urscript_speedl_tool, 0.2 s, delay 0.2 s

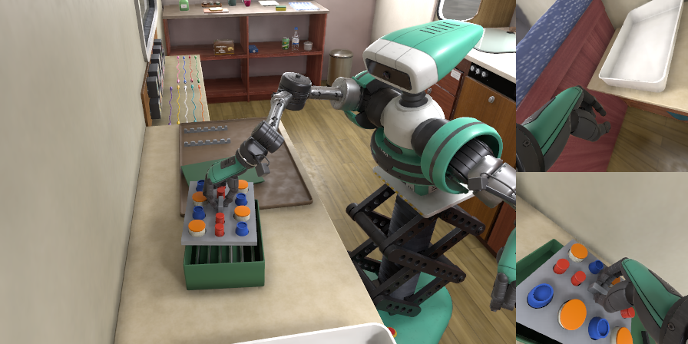R -98 631 837, -10 99 5, -99 -9 -9, 8, tips 16 34 124, 24 58 125, 7 57 125, -10 43 56, -22 42 51. L 424 574 476, 0 100 0, 52 0 86, 4, tips 15 -33 124, 16 -61 125, 6 -43 74, -10 -40 66, -21 -39 60. Base. Camera 779, 0 54 84, 100 0 0

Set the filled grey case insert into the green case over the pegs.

speedl(in_tool([0.045, -0.012, 0.045, 0.01, -0.01, -0.01]), a=5) # right
rq_move(255) # right
set_thumb([0.000, 0.000, 0.000]) # right
set_index([0.000, 0.000, 0.000]) # right
set_middle([0.000, 0.000, 0.000]) # right
set_ring([0.000, 0.000, 0.000]) # right
set_little([0.000, 0.000, 0.000]) # right
speedl(in_tool([0.000, 0.000, 0.000, 0.00, 0.00, 0.00]), a=5) # left
rq_move(244) # left
set_thumb([0.000, 0.000, 0.000]) # left
set_index([0.000, 0.000, 0.000]) # left
set_middle([0.000, 0.000, 0.000]) # left
set_ring([0.000, 0.000, 0.000]) # left
set_little([0.000, 0.000, 0.000]) # left
set_base([0.000, 0.000, 0.00])
